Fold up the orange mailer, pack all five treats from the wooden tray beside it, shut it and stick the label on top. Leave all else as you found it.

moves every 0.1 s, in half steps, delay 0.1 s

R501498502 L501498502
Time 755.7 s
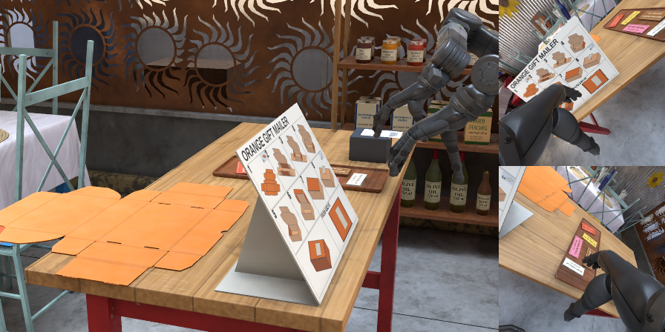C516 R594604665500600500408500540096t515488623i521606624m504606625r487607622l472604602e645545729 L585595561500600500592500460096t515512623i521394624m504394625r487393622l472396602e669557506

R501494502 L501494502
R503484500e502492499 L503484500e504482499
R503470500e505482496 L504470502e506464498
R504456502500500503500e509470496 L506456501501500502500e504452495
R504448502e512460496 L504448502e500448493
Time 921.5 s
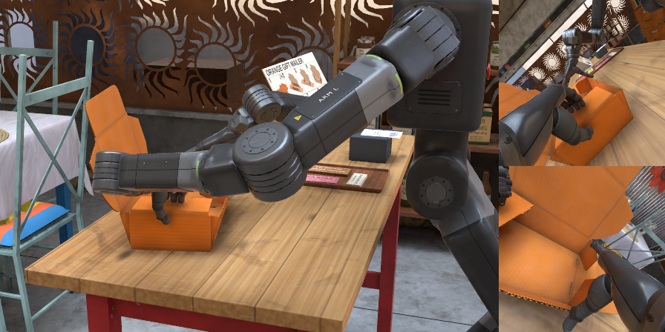C516 R477624633494600498403494526096t513476615i527644597m504654602r482645598l462623585e564592679 L461619577516589543466546418045t515483624i521423625m504424625r487423622l472421609e508573503

Rm501500500
Rm501499501
Rm501498502
Rm501497503
Rm500497504 Lm500502500
Rm500497505
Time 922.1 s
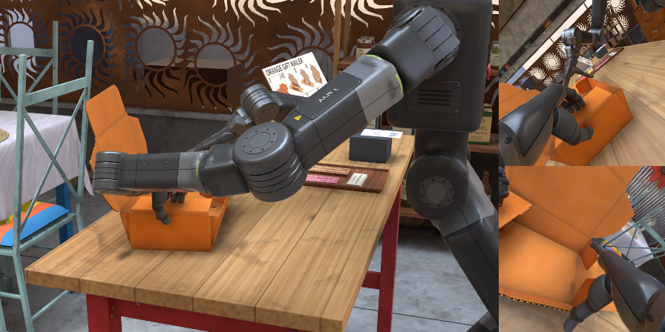C516 R477624633494600498404495527096t513475615i527644597m505654601r482645598l462623585e563593678 L461619577516589543466546418045t515483624i521423625m504424625r487423622l472421609e508573503

hold
R500502497499502498500 L503502500
R500504497498504497500 L503500500
R500504490498510497500
R499506486498518497500m499503496 L502498499m501502500
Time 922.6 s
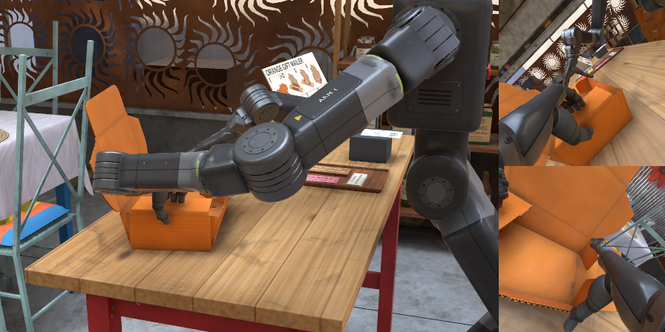C516 R477624633495600497404496529096t513475615i527644597m505654602r482645598l462623585e563593677 L461619577516589543466546418045t515483624i521423625m504424625r487423622l472421609e508573503

R499506478499524496500m499504494
R498506477499526496500m499504494 Lm501501500
R497502475498528497500m499503495e478502459 L501500502
R499502478498526497500m500497503 Lt499500500
R499500486499518498500m500495507
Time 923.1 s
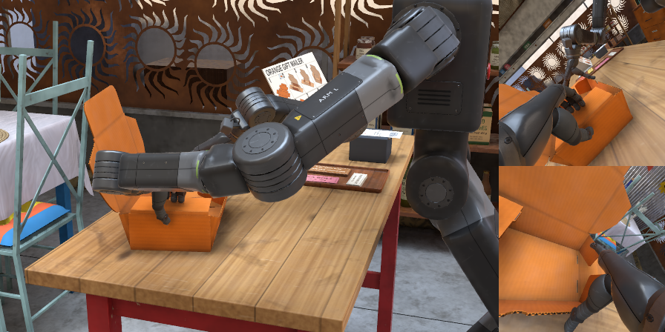C516 R477625628497600497412499548096t512475615i527644597m504659594r482645598l462623585e558594668 L461619576516589543466546418045t516483624i521423625m505424625r487423622l472421609e508573503

Rm501495507
Rm501493509 Lm499500500
Rm501490511
Rm500489512 Lm500499500
R502504499m500489512
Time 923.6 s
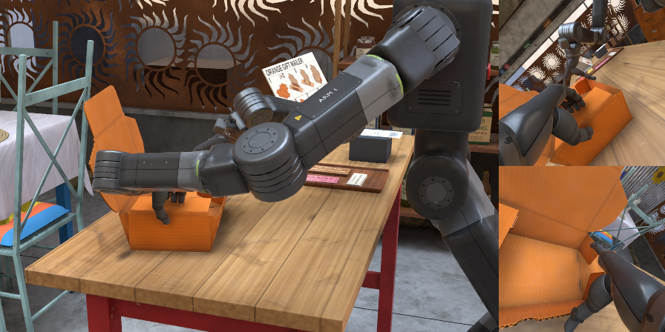C516 R476625626496600497415498552096t512475615i527644597m505654601r482645598l462623585e558594666 L461619576516589543466546418045t515483624i521423625m504424625r487423622l472421609e508573503

Rm500490511
Rm500491509 Lm500499501
hold
hold
hold
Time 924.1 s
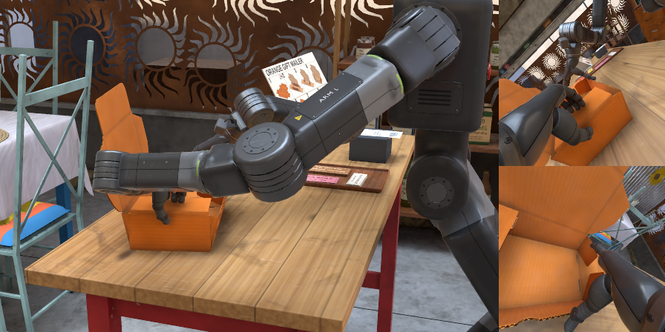C516 R476624626495600498415497552096t512475615i527644597m503650606r482645598l462623585e558594666 L461619576516589543466546418045t515483624i521423625m504423625r487423622l472421609e508573503

L501504502
L501508502
L501510502
L500510503497500500500
L500510503e497496502
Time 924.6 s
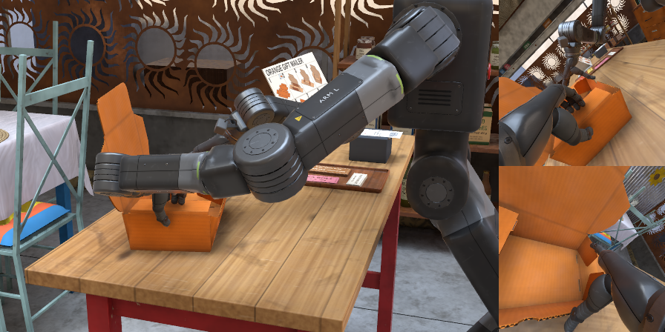C516 R476624626495600498415497552096t512475615i527644597m503650606r482645598l462623585e558594666 L461620576516589543466546418046t515483624i521423625m504423626r487423622l472421609e508573504

L501510502
L501510502500500500500
L501512502m499501500
L501510502500500500500
Li500501500
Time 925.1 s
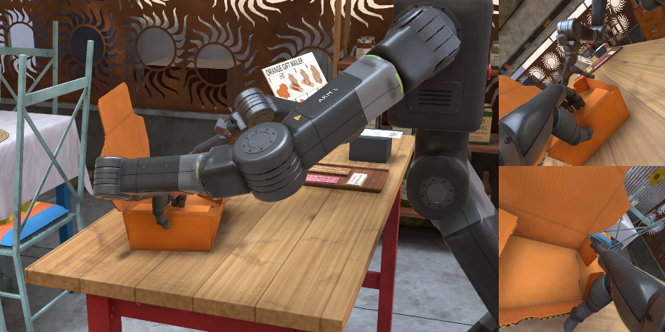C516 R476624626495600498415497552096t512476615i527644597m503650606r482645598l462623585e558594666 L461622576516589543466546418046t515483624i521422625m504422625r487423622l472421609e508573504

Lm500502500
Lm500503500
hold
Rt491508504m503507492
Rt491509505m505508490 Li500502500
Rm507508490 Lm500504500
Rm505504494 Lt501499500
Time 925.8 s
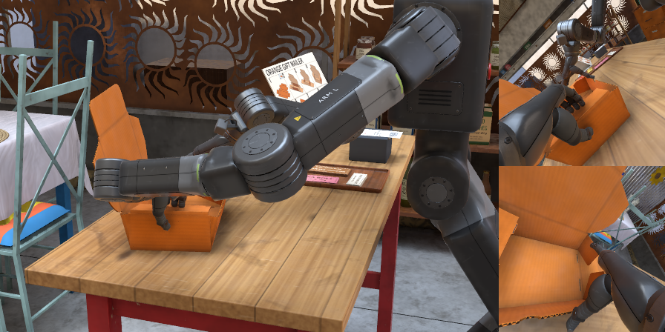C516 R477625626496600497415498552096t506480619i527644597m506657598r482645598l462623585e557594666 L461622576516589544466547418047t515483624i521422625m504422625r487423622l472421609e508573504

Rm499498502 Li501503501
Rm496497504 Lm501504500
Rm494500500
Rm495504495 Lm500504500
Rm498503496 Lt499499501i500502500
